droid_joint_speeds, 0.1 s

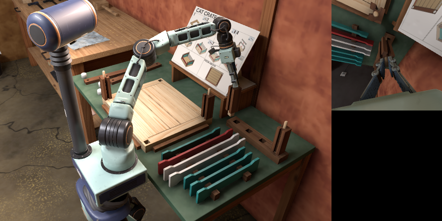R joints 136 -57 94 64 49 84 -149, 657 6 285, 21 -27 -94, 81 59 1, 12. Torso joints 363. Base. Camera -301 -827 1001, 45 67 -58, 83 -56 0

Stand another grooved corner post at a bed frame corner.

[-0.80, -0.02, -0.50, 0.79, -0.26, 0.12, 0.67, 1.00, -0.004, 0.000, 0.000, 0.00]
